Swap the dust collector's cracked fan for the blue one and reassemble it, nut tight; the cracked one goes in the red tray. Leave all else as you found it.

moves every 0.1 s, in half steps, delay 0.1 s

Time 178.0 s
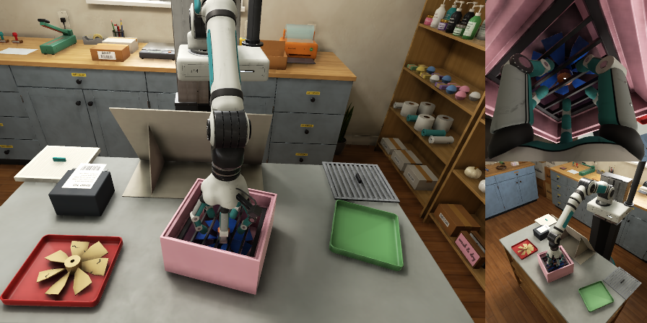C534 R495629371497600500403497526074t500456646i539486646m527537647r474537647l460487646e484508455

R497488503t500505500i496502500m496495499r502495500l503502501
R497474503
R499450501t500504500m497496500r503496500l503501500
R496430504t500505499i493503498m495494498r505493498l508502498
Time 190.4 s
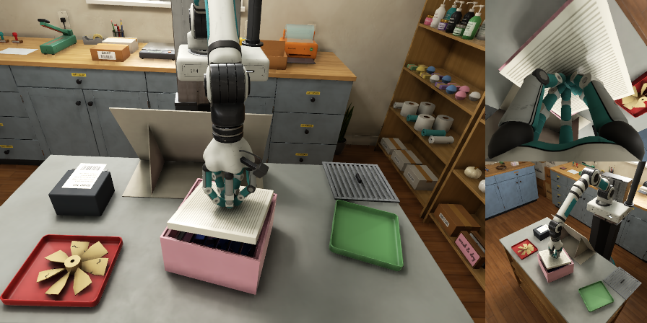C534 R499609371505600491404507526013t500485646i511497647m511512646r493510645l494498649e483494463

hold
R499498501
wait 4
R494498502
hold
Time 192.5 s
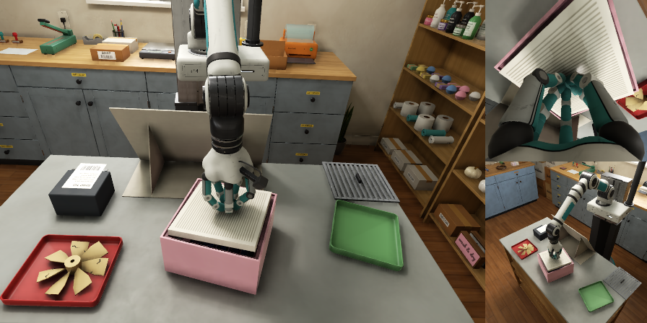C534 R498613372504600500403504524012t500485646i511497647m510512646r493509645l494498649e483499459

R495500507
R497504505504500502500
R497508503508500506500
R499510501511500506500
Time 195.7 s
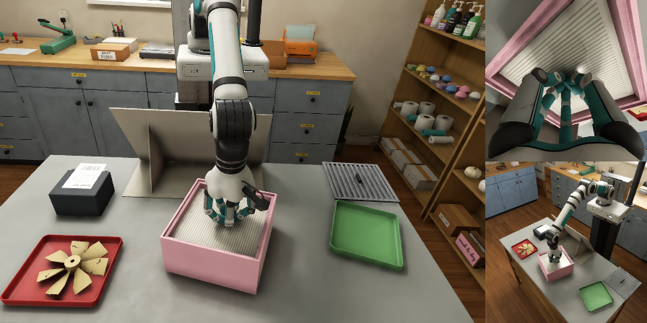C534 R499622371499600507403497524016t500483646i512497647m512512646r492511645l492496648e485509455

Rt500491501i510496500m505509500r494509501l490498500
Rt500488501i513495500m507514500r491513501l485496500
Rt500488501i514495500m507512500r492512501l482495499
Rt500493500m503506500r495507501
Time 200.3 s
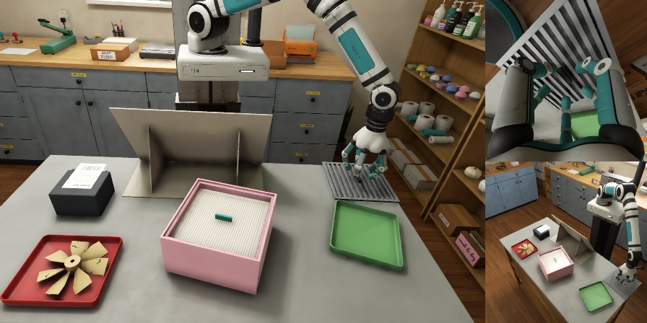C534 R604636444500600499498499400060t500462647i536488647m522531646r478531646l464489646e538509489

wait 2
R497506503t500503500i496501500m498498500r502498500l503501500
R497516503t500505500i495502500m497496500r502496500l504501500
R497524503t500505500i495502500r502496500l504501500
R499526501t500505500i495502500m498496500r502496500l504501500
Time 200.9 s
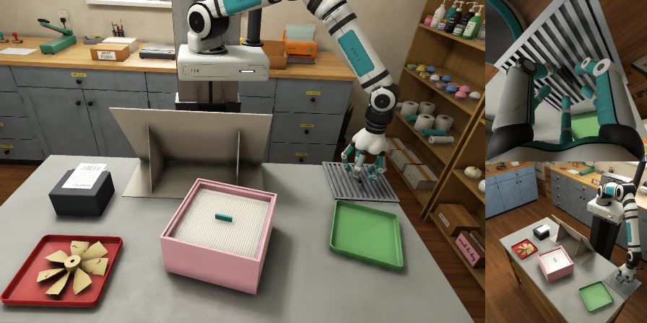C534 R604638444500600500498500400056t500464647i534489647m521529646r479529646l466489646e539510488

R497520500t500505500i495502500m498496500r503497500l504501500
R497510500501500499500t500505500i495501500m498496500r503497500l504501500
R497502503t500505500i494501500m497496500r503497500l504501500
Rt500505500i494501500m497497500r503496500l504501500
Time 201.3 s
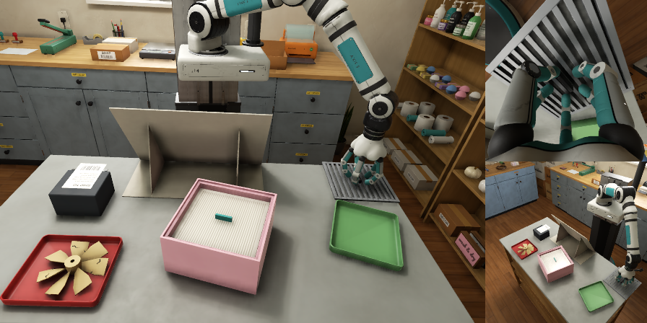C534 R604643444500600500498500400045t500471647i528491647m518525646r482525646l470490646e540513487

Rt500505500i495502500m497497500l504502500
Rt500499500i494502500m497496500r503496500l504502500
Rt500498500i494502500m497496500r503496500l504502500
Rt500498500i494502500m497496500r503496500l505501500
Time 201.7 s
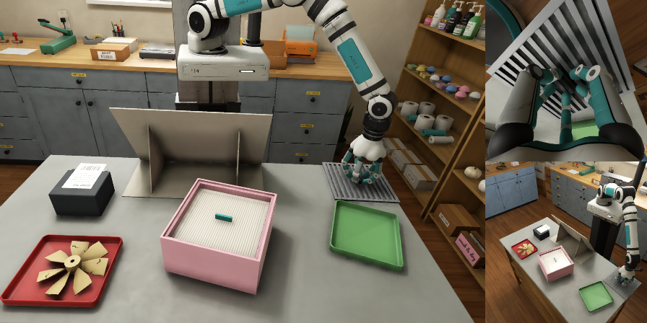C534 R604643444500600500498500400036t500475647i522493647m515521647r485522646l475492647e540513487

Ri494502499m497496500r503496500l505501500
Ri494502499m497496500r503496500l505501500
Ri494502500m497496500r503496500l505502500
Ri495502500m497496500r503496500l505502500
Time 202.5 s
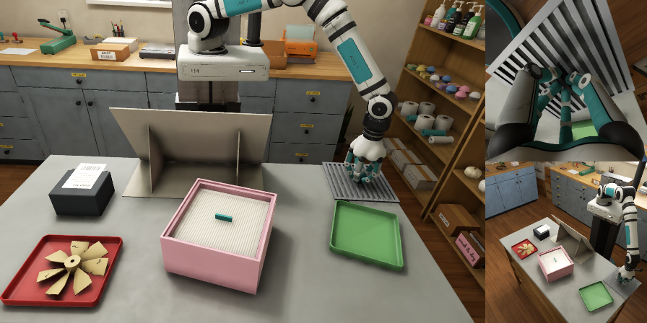C534 R604643444500600500498500400026t500473647i510497648m511515647r489514647l485495647e540513487

Rl506502500
Rt500501500i497501499m499499500r501499500l502500499
Rt500505498i492502496m496495497r504495497l506501495
Rt500508497i488504493m493491495r507491495l510503493
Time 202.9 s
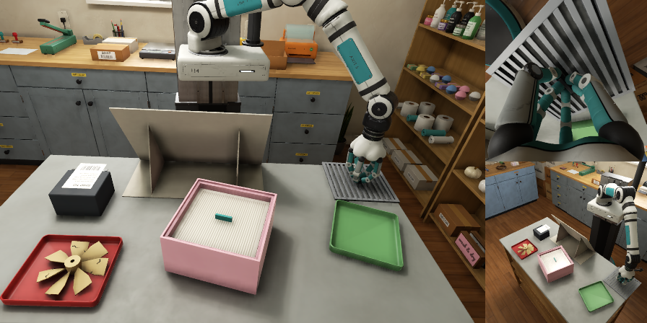C534 R604643444500600500498500400027t500473647i511497647m511515646r488515647l489497648e540513487

Rt500510495i485505490m492489492r509489492l514504490
Rt500508496m493491494r508491493
Ri485503491m493493495r508492494
Rt500506497l513502492
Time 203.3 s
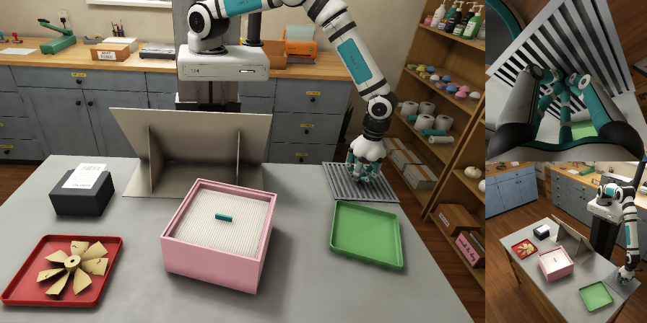C534 R604643444500600500498500400019t500477645i509498646m509511645r490512645l490498646e540513487

Rr508493495l513501493
hold
R499490501
R499480501i485502491l514502491
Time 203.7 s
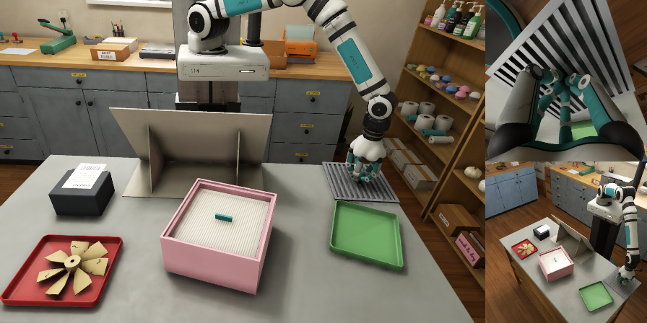C534 R604643444500600500498500400019t500477645i509498646m509511645r490512645l490498646e540513487

R499460501
R497436500r509494494l514501492
R495414497500502500500
R489400491
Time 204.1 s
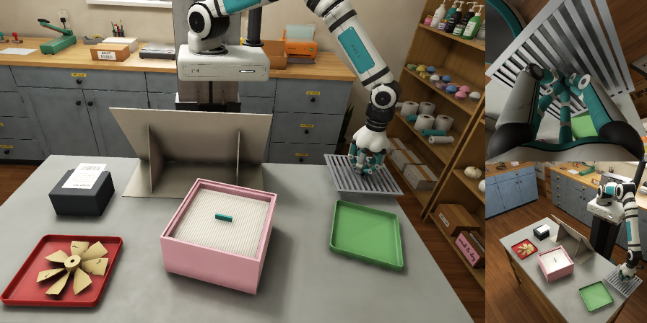C534 R604633444500600500498500400019t500477645i509498646m509511645r490511645l490498646e538508489

R484396479500502500500i485502491m492494495l513500492
R478400466499504501500
R469412450499504501500
R459428435500504500500
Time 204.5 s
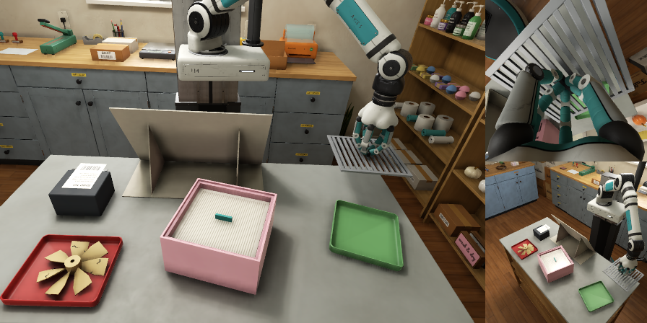C534 R600612438500600499495499400019t500477645i509498646m509511645r490511645l490497646e531496490

R451448423500506500500
R447468416499506499500
R444482413499506499500i484501490m492495495r509495495
R439492413499506499500
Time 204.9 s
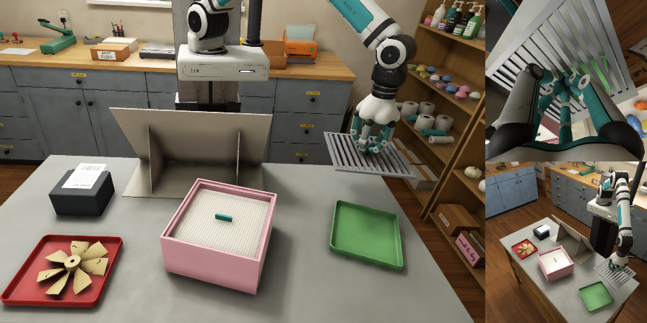C534 R589602420501600499491499400019t500477645i509498646m509511645r490511645l490497646e524493485

R434496417497506500500l514499492
R428496422497504500500
R422496427499504499500
R418496434500506500500
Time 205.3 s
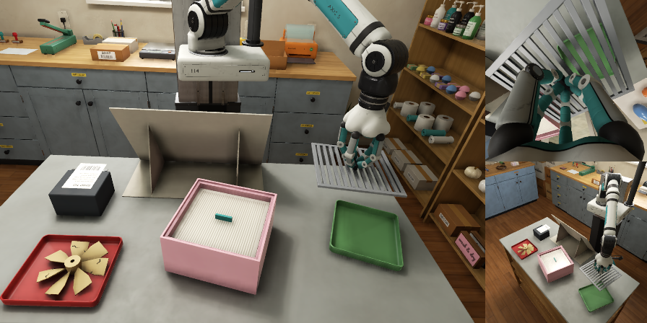C534 R575602401502600499487499401019t500477645i509498646m509511645r490511645l490497646e517496477

R411498442499506501500
R404496449497506500500
R401496457499506499500
R399496464499506499500
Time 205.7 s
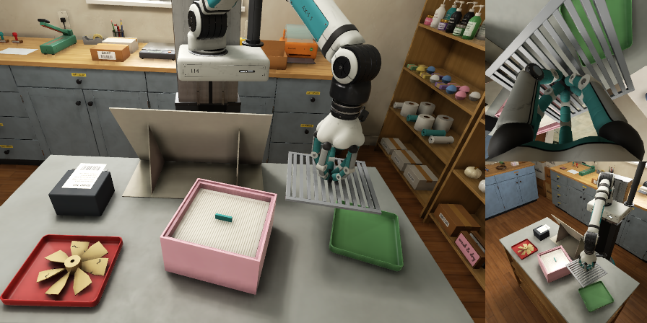C534 R558602390502600498483498401019t500477645i509498646m509511645r490511645l490497646e509496471

R396496469t500507497i484500490m491496495r510496495
R394496474499504501500
R395498475499506501500
R395496475499506499500
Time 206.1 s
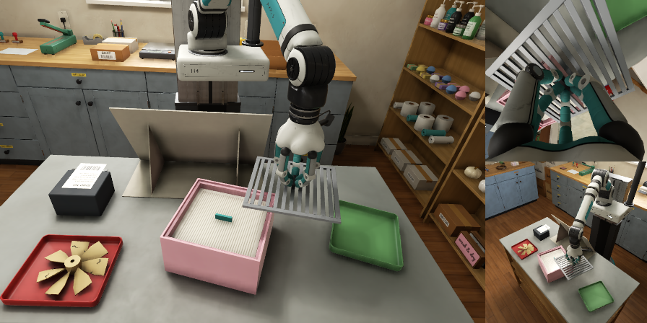C534 R533602381502600497479498402019t500477645i509498646m509511645r490511645l490497646e499493468

R395496475499506499500i483500490m491496496l514498493
R394498474500506500500
R398508475500504500500
R405518477
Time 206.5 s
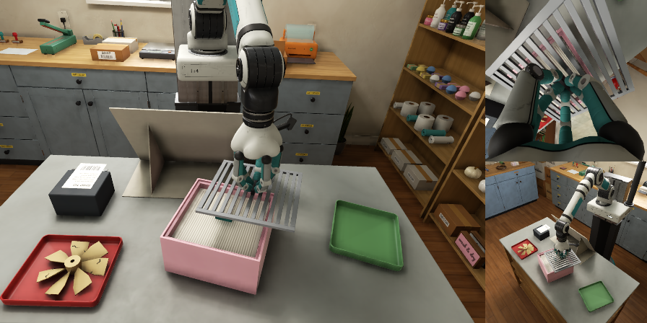C534 R510602375503600497475498403019t500477645i509497646m509511645r490511645l490497646e489492466

R426528483499502501500
R457536490
R482536497
R493522501
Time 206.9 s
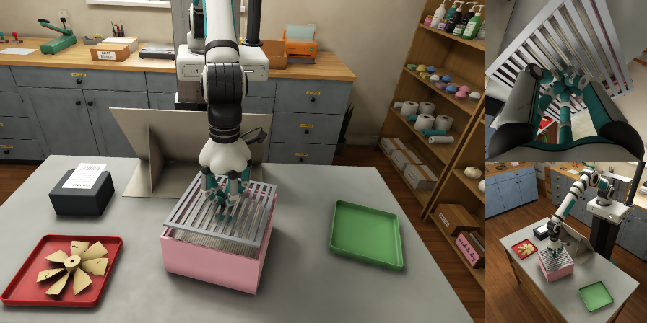C534 R497610372503600497474498403019t500477645i509497646m509511645r490511645l490497646e482495462

R498508504
hold
Ri483499490m491497496r510497496l515498492
hold
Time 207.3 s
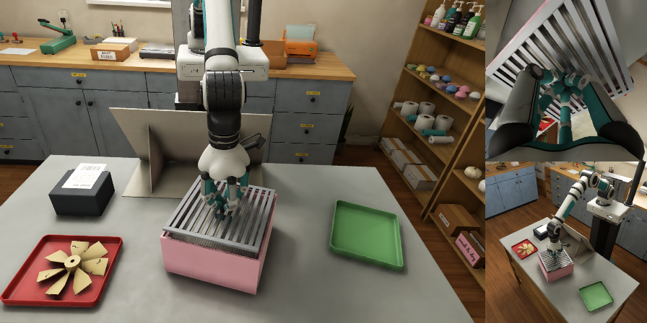C534 R496612372503600497474497403019t500477645i509497646m509511645r490511645l490497646e482497461

hold
hold
R497498500499500499500
R497502500499498496500
R499506501
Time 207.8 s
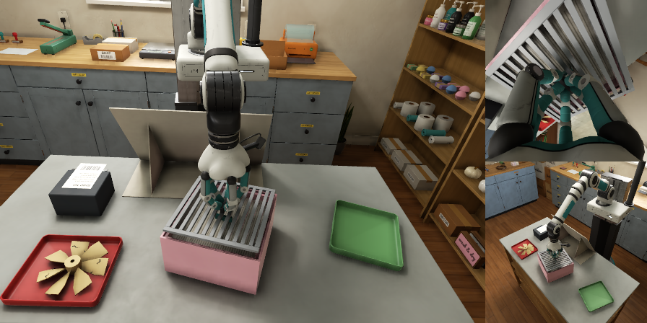C534 R496612372504600496474497403019t500477645i509497646m509511645r490512645l490497646e482497461

R499506501
R499506501
R497506503
R497504505
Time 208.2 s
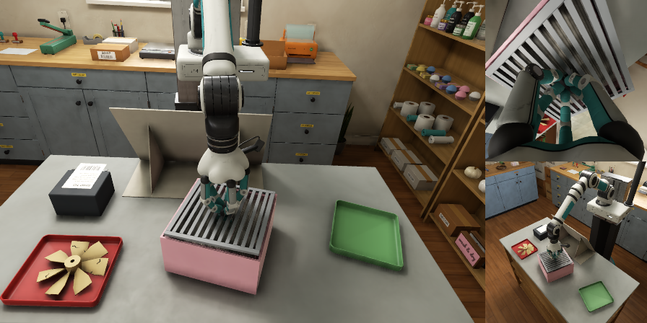C534 R496614371505600496475497403019t500477645i509497646m509511645r490512645l490497646e482498460

R495500507
R495498507
Rl515497492
R497500503
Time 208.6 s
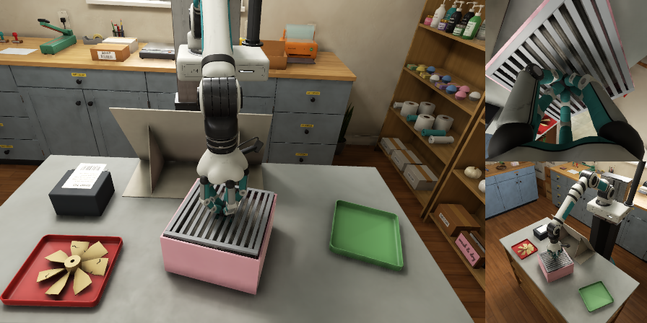C534 R496615372505600496475497403019t500477645i509497646m509511645r490512645l490497646e481498460

R497504503501500501500
R499506501504500502500
R499506501505500503500
R499504501
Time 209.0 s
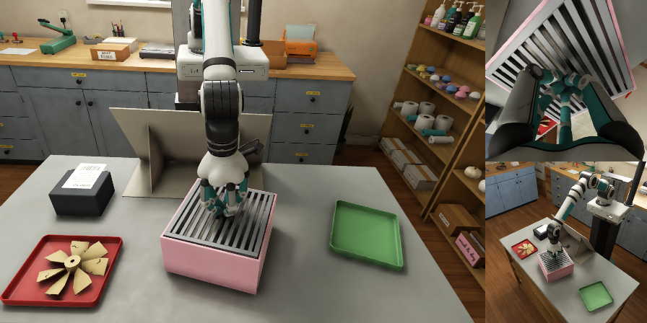C534 R496616372504600498475499403019t500477645i509497646m509511645r490511645l490497646e482499460

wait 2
Rt500504498i491500495m495499498r505499498l508499496
R497498503t500499500i499500500m500499500r500499500l501500500
R497496503i501500500m500501500r500501500l499500500
Rt500499500m500501500r500501500l499499500
Ri500499499
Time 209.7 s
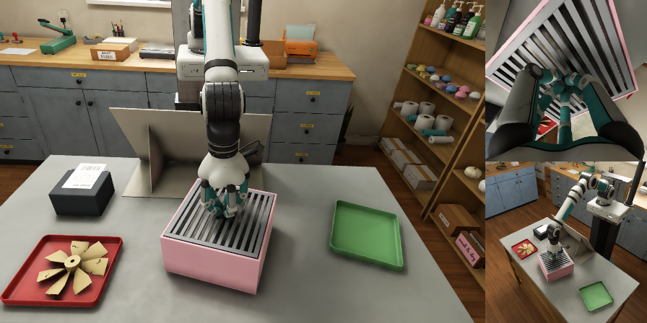C534 R496616372503600499475500403022t500475646i510497647m511512646r489512646l489497647e482500459

Rt500499500i501499500m500501500r500502500l499499500
Rt500495500i505498500m502505500r497505500l495498500
Rt500491501i513495499m507512500r493512500l488496500
Rt500491501i516494499m509516500r493512501l485495500
Ri515495500m506510501r495508501l486496500
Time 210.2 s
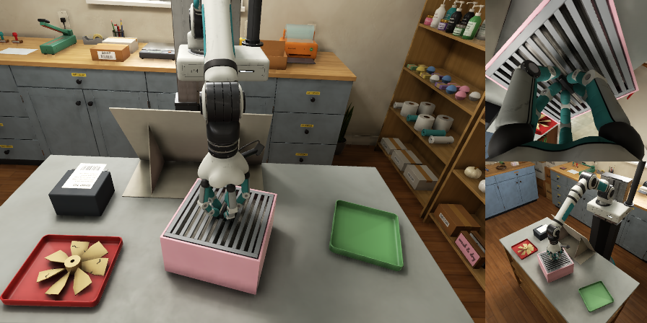C534 R496616372503600499475500403037t500469646i518494646m514519645r485519645l482494646e482500459

R499496501t500499500i508497501m502503501r499503501l492497500
R499488501t500497500i507498501m501501501r498503501l493498501
R499476501501500501500t500494500i507498500m503504500r497505500l493497500
R498452504t500491500i510497500m505507500r495508500l491497500
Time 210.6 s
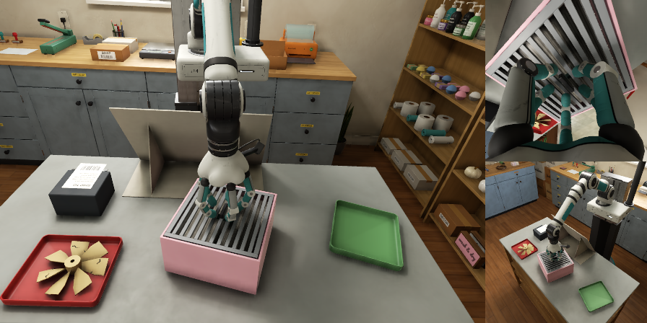C534 R496615372503600499475500403050t500464647i530490647m519526646r481525647l470490647e482499459

R498430507t500490500i511497500m507509500r494509500l489496500
R495414515t500489500i511496500m507509500r493510500l489496500
R494410521501500501500t500489500i511496500m507510500r493510500l488496500
R494426524t500490500i510497500m506509500r493509500l490497500
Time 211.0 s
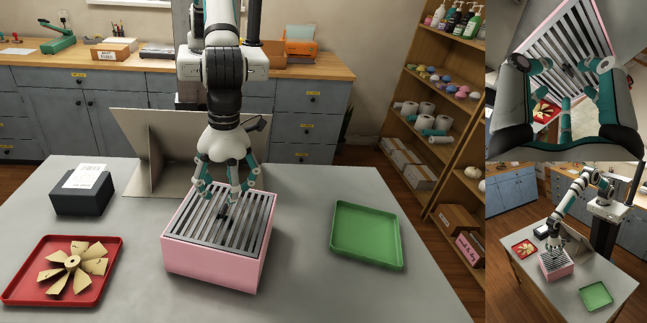C534 R496599374502600499475500403075t500452647i542486647m526536646r474535647l458486647e482492464

R496446522500500503500t500494500i507498500l493498500
R496468517t500498500
R496482511501500501500t500501500
Rt500503500
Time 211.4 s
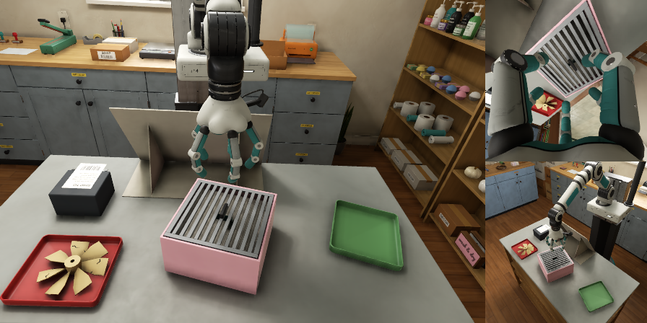C534 R495589378500600499475499403091t500444647i550484647m531543646r469543647l450484647e481485471

Rt500502500
hold
hold
hold
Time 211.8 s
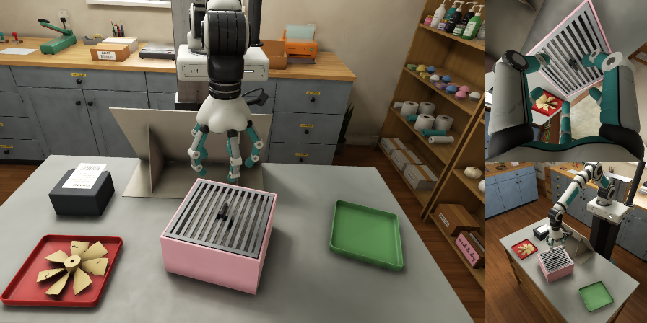C534 R495589378500600500475500403090t500446647i550484647m531543646r469543647l450484647e481485471

hold
hold
hold
hold
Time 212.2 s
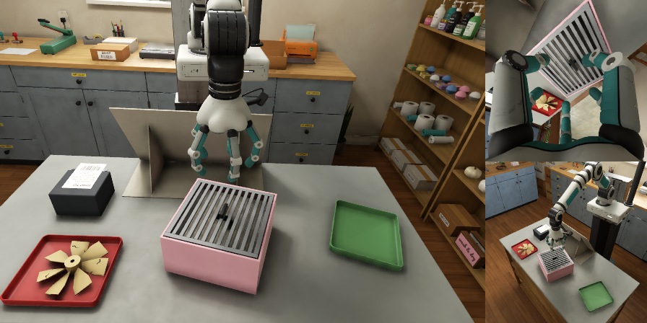C534 R495589378500600500475500403090t500446647i550484647m531543646r469543647l450484647e481485471

done
